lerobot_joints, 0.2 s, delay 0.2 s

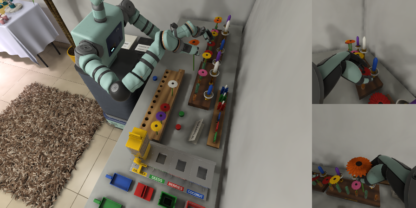R joints 86 50 -45 101 83 -80 116, 603 -30 338, 11 68 -73, 98 -18 -1, 0, tips 13 30 105, 18 42 105, 3 44 104. L joints 51 19 -6 96 19 -121 148, 660 284 190, 72 -5 -70, -7 -100 0, 29, tips 12 -19 105, 18 -60 106, 3 -60 105. Torso joints 192. Base. Camera 693 -711 898, -25 49 -84, 94 35 -7
{"right_j1.pos": 85.8, "right_j2.pos": 50.1, "right_j3.pos": -44.8, "right_j4.pos": 101.2, "right_j5.pos": 83.2, "right_j6.pos": -80.0, "right_j7.pos": 116.3, "right_grip.pos": 0, "right_thumb_x.pos": 13.2, "right_thumb_y.pos": 29.9, "right_thumb_z.pos": 104.6, "right_index_x.pos": 17.7, "right_index_y.pos": 41.5, "right_index_z.pos": 105.2, "right_middle_x.pos": 3.2, "right_middle_y.pos": 43.6, "right_middle_z.pos": 104.4, "left_j1.pos": 50.6, "left_j2.pos": 18.8, "left_j3.pos": -6.4, "left_j4.pos": 96.1, "left_j5.pos": 18.9, "left_j6.pos": -120.9, "left_j7.pos": 147.9, "left_grip.pos": 36, "left_thumb_x.pos": 12.5, "left_thumb_y.pos": -18.8, "left_thumb_z.pos": 104.8, "left_index_x.pos": 18.1, "left_index_y.pos": -60.2, "left_index_z.pos": 105.6, "left_middle_x.pos": 3.0, "left_middle_y.pos": -59.9, "left_middle_z.pos": 105.0, "t1.pos": 192.3, "forward.pos": 0.0, "left.pos": 0.0, "turn_left.pos": 0.0}

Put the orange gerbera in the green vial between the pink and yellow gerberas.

{"right_j1.pos": 89.1, "right_j2.pos": 34.1, "right_j3.pos": -50.0, "right_j4.pos": 85.5, "right_j5.pos": 72.2, "right_j6.pos": -75.5, "right_j7.pos": 114.7, "right_grip.pos": 0, "right_thumb_x.pos": 14.4, "right_thumb_y.pos": 36.8, "right_thumb_z.pos": 102.6, "right_index_x.pos": 17.7, "right_index_y.pos": 41.5, "right_index_z.pos": 104.9, "right_middle_x.pos": 3.3, "right_middle_y.pos": 42.2, "right_middle_z.pos": 103.8, "left_j1.pos": 50.6, "left_j2.pos": 18.8, "left_j3.pos": -6.4, "left_j4.pos": 96.2, "left_j5.pos": 18.9, "left_j6.pos": -120.9, "left_j7.pos": 147.9, "left_grip.pos": 36, "left_thumb_x.pos": 12.6, "left_thumb_y.pos": -18.6, "left_thumb_z.pos": 104.8, "left_index_x.pos": 18.0, "left_index_y.pos": -59.6, "left_index_z.pos": 105.6, "left_middle_x.pos": 3.0, "left_middle_y.pos": -60.0, "left_middle_z.pos": 105.0, "t1.pos": 192.3, "forward.pos": 0.2, "left.pos": 0.2, "turn_left.pos": 0.0}
